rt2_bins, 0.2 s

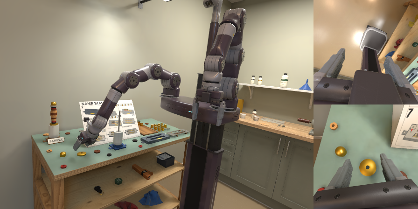R 561 -359 913, 18 -60 -78, -96 -29 0, 66. L 275 232 1193, -1 0 -100, 20 -98 0, 94. Base. Camera 915 606 1363, -68 -72 -18, -74 67 10

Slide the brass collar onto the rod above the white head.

0 128 128 125 128 128 128 75 128 128 128 128 128 128 0 128 128 128
